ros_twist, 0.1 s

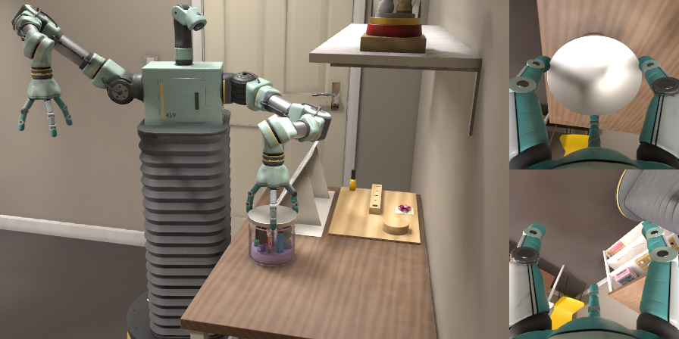R 355 -383 328, 0 0 -100, 0 100 0, 142, tips 0 -82 147, 71 41 147, -71 41 147. L 574 301 134, 0 0 -100, -49 87 0, 132, tips 0 75 147, 64 -36 147, -63 -36 148. Base. Camera 1986 242 730, -95 1 -31, 0 100 1

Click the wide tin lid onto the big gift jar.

right_twist: {linear: {x: 0.000, y: 0.000, z: 0.000}, angular: {x: 0.00, y: 0.00, z: 0.00}}
right_gripper: {position: 0.142}
right_thumb: {thumb_x: 0.000, thumb_y: 0.000, thumb_z: 0.000}
right_index: {index_x: 0.000, index_y: 0.000, index_z: 0.000}
right_middle: {middle_x: 0.000, middle_y: 0.000, middle_z: 0.000}
left_twist: {linear: {x: 0.000, y: 0.000, z: -0.022}, angular: {x: 0.00, y: 0.00, z: 0.00}}
left_gripper: {position: 0.117}
left_thumb: {thumb_x: 0.000, thumb_y: 0.000, thumb_z: 0.000}
left_index: {index_x: 0.000, index_y: 0.000, index_z: 0.000}
left_middle: {middle_x: 0.000, middle_y: 0.000, middle_z: 0.000}
cmd_vel: {linear: {x: 0.000, y: 0.000}, angular: {z: 0.00}}
